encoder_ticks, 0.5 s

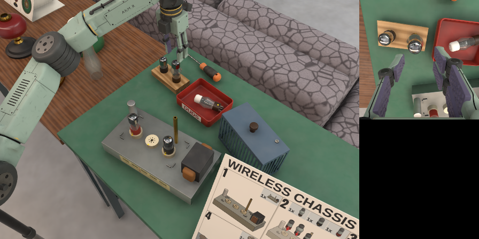R joints -39 105 75 51 -94 -109 148, 857 130 170, 3 -4 -100, 28 -96 5, 47. Torso joints 618. Base. Camera 452 -512 833, 32 49 -81, 83 -56 -2
1604,3238,2898,2632,974,811,3735,47,618,0,0,2048

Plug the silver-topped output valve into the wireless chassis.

1642,3250,2915,2559,1000,790,3873,47,619,0,0,2048
